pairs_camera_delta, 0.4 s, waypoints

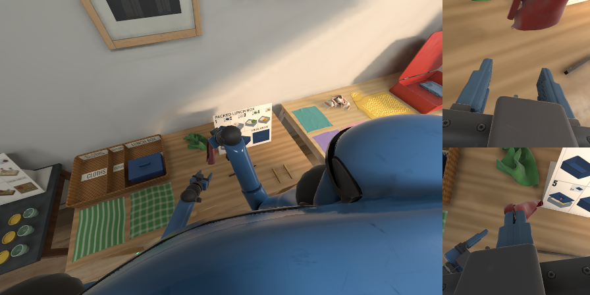R -41 -39 733, -33 1 94, 78 -56 28, 2. L -96 162 893, 24 -31 92, 96 19 -19, 59. Base. Camera 1726, 0 -52 -85

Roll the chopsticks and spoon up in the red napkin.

R: position x=+0 y=+0 z=+0 grip=-1 | L: position x=-12 y=-24 z=-2 rotation rx=+4.7 ry=+9.1 rz=+10.2 grip=+3 | base forward=+0 left=+0 turn_left=+0.0
